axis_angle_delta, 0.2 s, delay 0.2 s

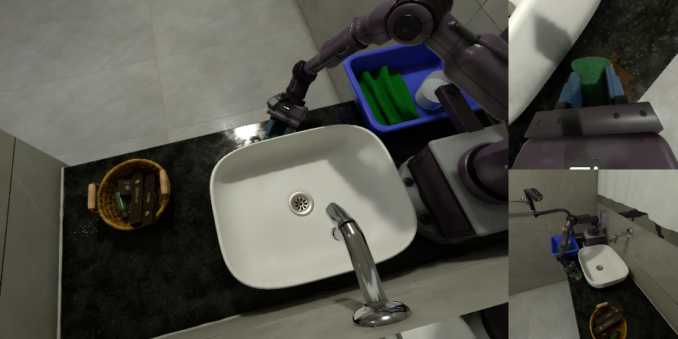R 367 -276 829, 52 53 -67, 71 -70 0, 39. Camera 491 63 1497, -5 -35 -93, -97 24 -4

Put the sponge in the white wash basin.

position: 0.4 -0.4 -0.3; rotation: -0.54 0.70 -0.48 0.5; gripper: 3.7
